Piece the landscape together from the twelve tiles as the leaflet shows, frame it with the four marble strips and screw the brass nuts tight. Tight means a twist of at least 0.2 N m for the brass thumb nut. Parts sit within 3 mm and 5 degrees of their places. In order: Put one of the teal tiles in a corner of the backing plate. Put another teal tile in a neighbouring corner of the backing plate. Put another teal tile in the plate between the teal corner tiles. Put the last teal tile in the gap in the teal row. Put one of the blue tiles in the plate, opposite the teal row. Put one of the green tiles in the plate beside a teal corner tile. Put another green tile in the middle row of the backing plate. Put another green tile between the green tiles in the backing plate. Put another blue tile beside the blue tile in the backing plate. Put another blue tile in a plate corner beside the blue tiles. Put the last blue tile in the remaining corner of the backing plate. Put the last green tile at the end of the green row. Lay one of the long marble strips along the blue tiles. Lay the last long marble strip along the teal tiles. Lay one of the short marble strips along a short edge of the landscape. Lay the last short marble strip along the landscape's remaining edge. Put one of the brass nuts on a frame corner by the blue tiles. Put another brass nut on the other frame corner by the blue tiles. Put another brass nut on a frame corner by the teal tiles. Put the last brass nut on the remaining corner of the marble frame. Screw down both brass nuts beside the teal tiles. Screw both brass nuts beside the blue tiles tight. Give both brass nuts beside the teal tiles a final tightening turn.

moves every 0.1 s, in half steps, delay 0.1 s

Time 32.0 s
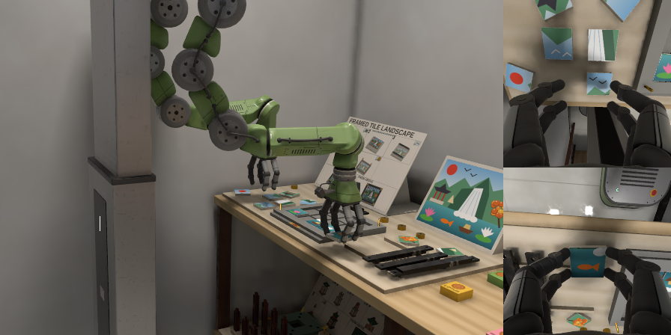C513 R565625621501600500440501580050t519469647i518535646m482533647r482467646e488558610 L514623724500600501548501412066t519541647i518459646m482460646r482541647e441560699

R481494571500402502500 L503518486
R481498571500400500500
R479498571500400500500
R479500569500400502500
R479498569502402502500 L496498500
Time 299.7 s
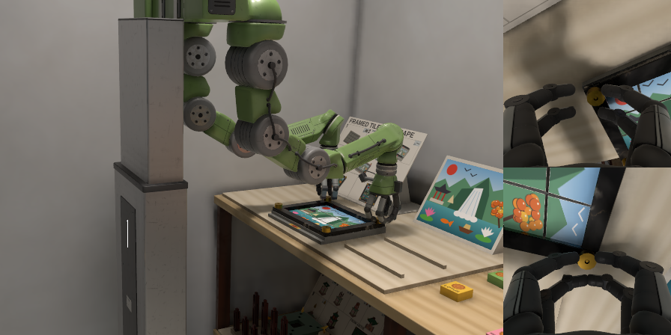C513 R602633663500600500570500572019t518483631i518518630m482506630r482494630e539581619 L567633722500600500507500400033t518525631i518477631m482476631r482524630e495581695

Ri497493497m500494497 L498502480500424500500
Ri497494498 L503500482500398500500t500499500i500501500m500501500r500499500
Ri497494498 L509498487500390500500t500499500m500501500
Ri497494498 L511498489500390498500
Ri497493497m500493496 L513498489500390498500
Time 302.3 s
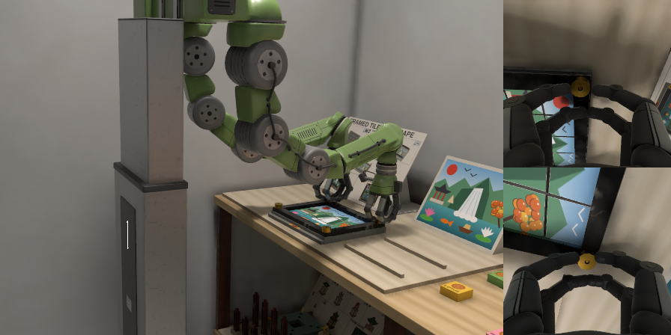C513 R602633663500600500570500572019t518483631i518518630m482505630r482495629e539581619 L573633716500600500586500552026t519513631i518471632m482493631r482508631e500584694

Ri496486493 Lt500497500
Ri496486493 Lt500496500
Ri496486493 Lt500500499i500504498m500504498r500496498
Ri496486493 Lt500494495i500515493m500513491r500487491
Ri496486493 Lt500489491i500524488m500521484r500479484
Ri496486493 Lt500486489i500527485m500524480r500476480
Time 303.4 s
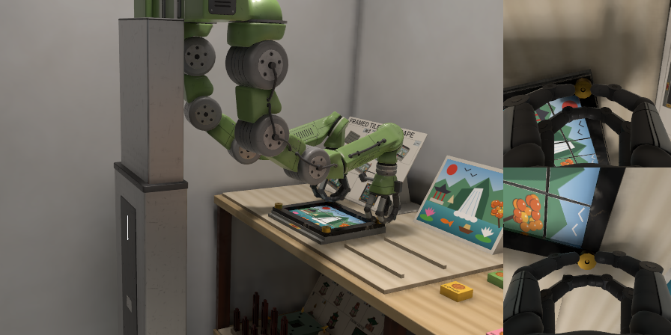C513 R602633663500600500570500572019t518483631i518518630m482505630r482495629e539581619 L570633716501600501597499523019t519512632i518477629m482495630r482505630e497585693

Ri496486493 L482502499500562502500i500521490m500524481
Ri496486493 L482504499500564502500
Ri496486493 L482504499498564502500
Ri496486493 L482504499498562502500
Ri496487493 L482504499500562502500t498481484i500519491
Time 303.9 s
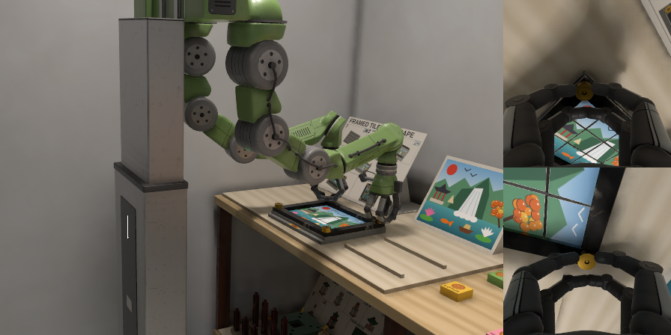C513 R602633663500600500570500572019t518483631i518517630m482505630r482495629e539581619 L568633716501600501594499466018t520512632i518478629m482495630r482505630e495584693

Ri496487493 L482504499500562502500
Ri496487493 L482504497500562502500t499482486i500519489
Ri496487494 L480504494500562502500
Ri496488494 L478502496500562502500i500516490
Ri496487494 L480502498498562502500t499482487i500517489m500526480r500475481
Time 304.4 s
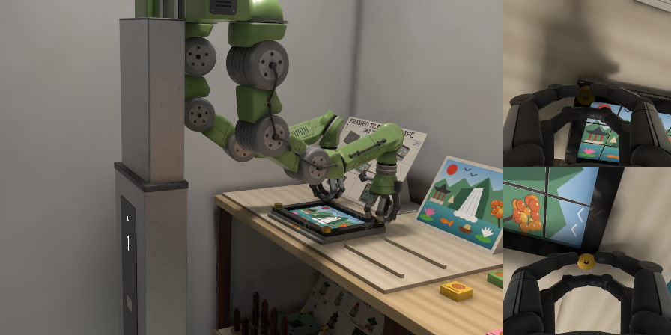C513 R602633663500600500570500572019t518482631i518517630m482505630r482495629e539581619 L567633718501600501561500421009t520509631i518484628m482495630r482505630e493583693

Ri496487493 L482504501500562502500i500512493m500524481r500476481
Ri495487493 L486502505500562502500t499488491i500508497
Ri495487493 L486502505500556502500t499488491i500509496r500476481
Ri495487493 L486504503500532500500
Ri495487493 Lt499488491i500510495
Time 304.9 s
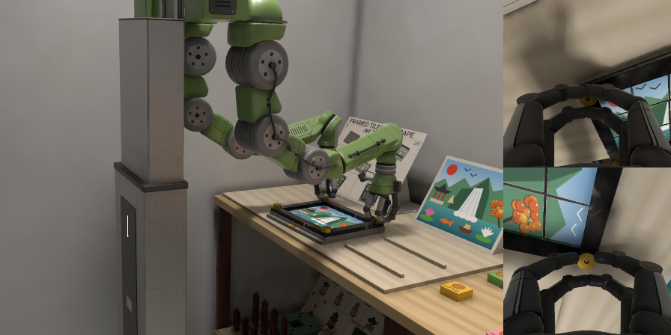C513 R601633664500600500569500572019t518482631i518517630m482505630r482495629e539581619 L565633720501600500512500401000t519502628i518491624m482495630r482505630e492582694

Ri495487493
R496498498500500500500i495487493 L496498498500500500500r500477481
Ri495487493 Li500511494m500523481
Ri495487493 Lm500522481r500478481
Ri495487493
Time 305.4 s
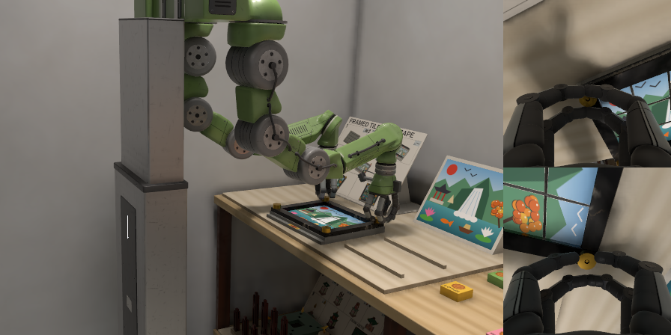C513 R601633664500600500569500572019t518483631i518518630m482505630r482495629e538581619 L566632720501600501510500401000t519502628i518490625m482495630r482505630e492581694

Ri495487493 Lm500521481r500479481
Rt501509495i495489495m500490494r500509495 Lt500491492i500509495m500518484r500482484
Rt501505497i496494498m500495498r500505498 L486502497t500495495i500503498m500513489r500487489
Rt500506497i496493497m500494497r500505497 L480506494498498502500t500499498i500497501m500507494r500493494
Rt500506496i496492496m500493495r500507496 L481506492498484504500t499500499i500495502m500504496r500496496
R498498498t500507496i496491496m500491495r500508495 L481506490498468502500t499497496i500502499m500509492r500491492
Rt500509495i496489495m500490494r500510494 L483506489500462502500t499496496i500504498m500510492
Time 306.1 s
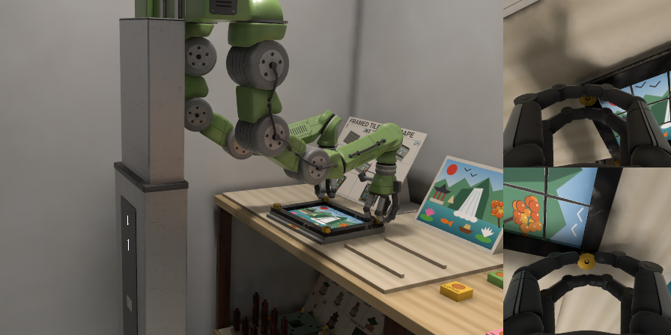C513 R601633664499600500569500572019t519483631i518517630m482506630r482494630e538581619 L565632719501600500515500401000t519502628i518488626m482494629r482505628e492582694

Ri497488495m500489493r500511494 L485506489500462502500i500505498m500509493r500491493
Rt500510494i497487493m500488491r500512492 L485504491498474500500i500503499m500508493r500492494
Ri497487493m500488492 L485504493498488500500t500497497m500507494r500493494
Ri497487493 Lr500493495
Ri497487494 Lm500507495
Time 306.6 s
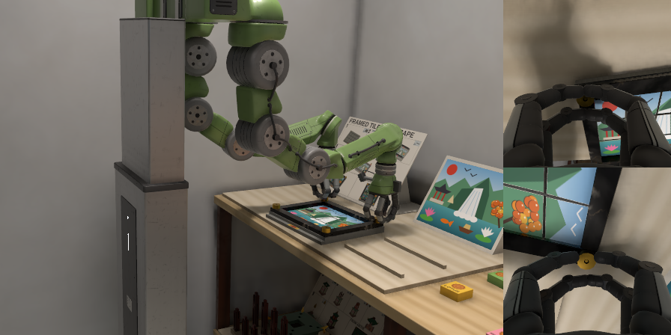C513 R601633664499600500569500572018t519483631i518517630m482505630r482495629e538581619 L565633719501600500539500408000t519502628i518489625m482494627r482505626e492583693

Ri497487494 L496498498500500500500i500502500r500494496
Ri497487494
Ri497487493
Ri497487493 Li500502499m500511495r500490495
Ri497487493
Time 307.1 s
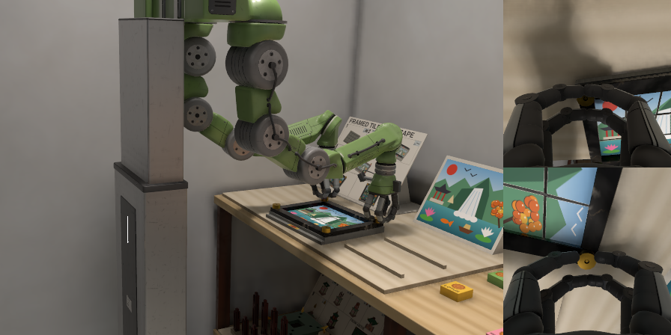C513 R601633664500600500569500572018t519483631i518517630m482505630r482495629e538581619 L565632719501600500539500408000t519502628i518489626m482494627r482506627e492582694

Ri497487493 L498498498
Ri497487493
Rm500489492r500511493
Rr500510493 Lt499497498m500506494r500493494
Rt499509495i500486493m500490492
Lr500493495
Rm500489493 Lt500501499i500500501m500503497r500498497
Lt500512504i500494503m500491502r500510503
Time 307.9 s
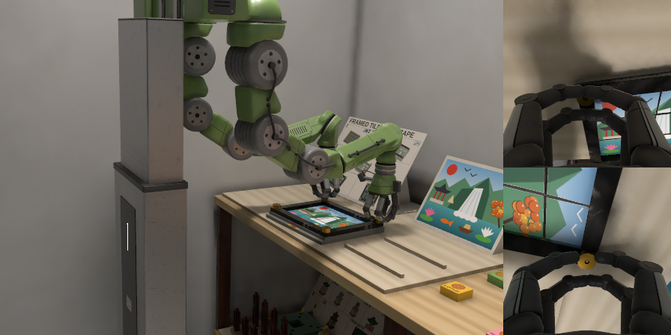C513 R601633664499600500570500572018t519483631i518517631m482506629r482495629e539581619 L565632719501600500539500408000t518501627i518488626m482494626r482505626e492582694

Rr500511494 Lt500520504i500489504m500479504r500521504
Rm500488493 Lt500520505i500489504m500478505r500522505
Ri497486493 Lt500515502i500493502m500486502r500514502
Ri497486493 Lt500505500m500495501r500505501
Ri497486493 Lt500500499m500501500r500499500
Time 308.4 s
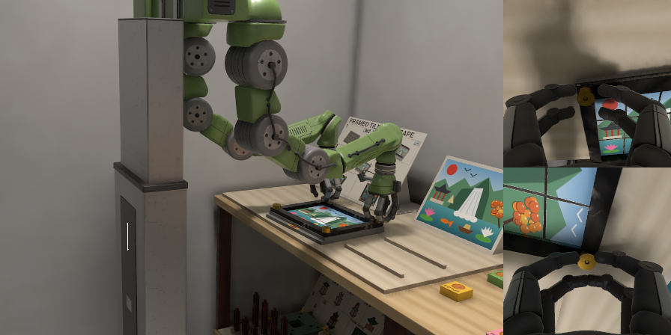C513 R601633664499600500570500572018t519483631i518517631m482506629r482495629e539581619 L565632719501600500539500408030t518523632i518478630m482473631r482526630e492582694

Ri497486493 Lt500498499i500500501m500502500
Ri497486492 L494500498i500501500m500503500r500498500
Ri497486492 L487504493500502502500i500501500r500498500
Ri497486493 L486506497500520502500m500502500r500498500
Ri497486493 L492502503500548500500r500498500
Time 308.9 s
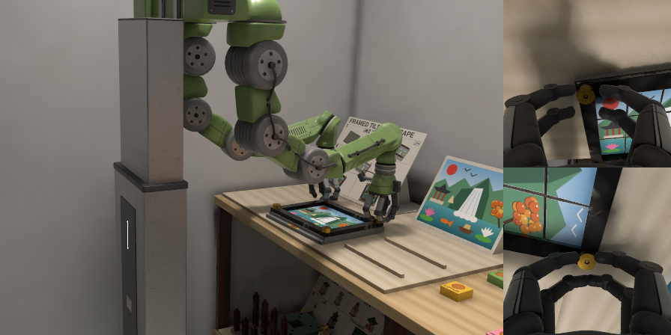C513 R601633664499600500570500572018t519483631i518517630m482506630r482495629e539581619 L564633718500600500537500407030t518523631i518477631m482476631r482525630e492583693

Ri497486492 L497498508500564500500t500499500m500501500
Ri497486492 L497498508500568500500m500501500
Ri497486492 L498500506500550500500r500499500
Ri497486492 L498500502500522500500m500501500
Ri497486492 Lm500501500r500499500
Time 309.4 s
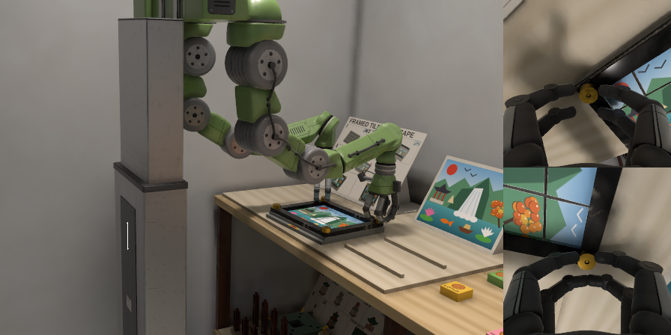C513 R601633664499600500570500572018t519483631i518517630m482506630r482495629e539581619 L563634720500600500488500401029t518522631i518478631m482477631r482523630e491581694

Ri497486492
Ri497486492 L500498498
Ri497486492
Ri497486492 Lt500497500i500504500m500504500r500497500
Ri497486492 L498498498t500496500i500505500m500505500r500495500
Ri497486492 Lt500496500i500505500m500505500
Ri497486492 Lt500502500i500505500m500505500r500495500
Ri497486492 Lt500500499i500502499m500502499r500498499
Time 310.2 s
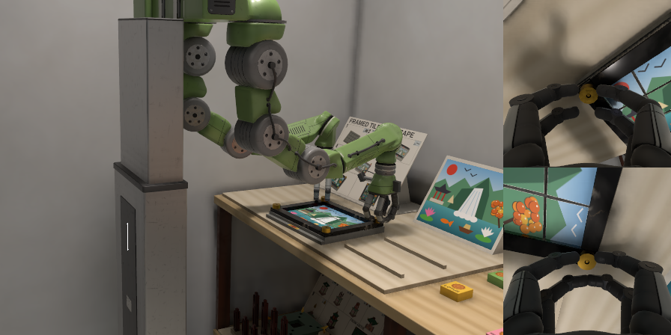C513 R601633664499600500570500572018t519483631i518517630m482506630r482495629e539581619 L563633720500600500488500401021t518519631i518482631m482482630r482518630e491581694

Ri497486492 Lt500495497i500507496m500507496r500493496
Ri497486492 Lt500492496i500511494m500511494r500490494
Ri497486492 Lt500496498i500506497m500505498r500495498
Ri497486492 L496498496500486500500t500494498i500508497m500503500r500497500
Ri497486492 L491498487500444500500i500507498m500499502r500501502
